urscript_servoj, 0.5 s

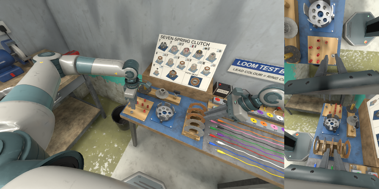R joints 82 57 -92 114 -82 57 -33, 549 -187 118, 4 50 -87, 100 -9 0, 18. L joints 80 48 -90 122 -100 87 -8, 500 219 86, 0 0 -100, -99 -13 0, 29. Torso joints 716. Base. Camera 130 28 632, 63 24 -74, 35 -94 0
servoj([1.4278, 0.9945, -1.6058, 1.9942, -1.4337, 1.0025, -0.5714]) # right
rq_move(219) # right
servoj([1.3891, 0.8339, -1.5636, 2.1349, -1.7440, 1.5258, -0.1324]) # left
rq_move(197) # left
set_torso([0.716])
set_base([0.000, 0.000, 0.0000])

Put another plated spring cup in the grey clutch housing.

servoj([1.2945, 0.8849, -1.5948, 2.1268, -1.8491, 1.4621, -0.0877]) # left
set_base([0.000, 0.000, 0.0005])
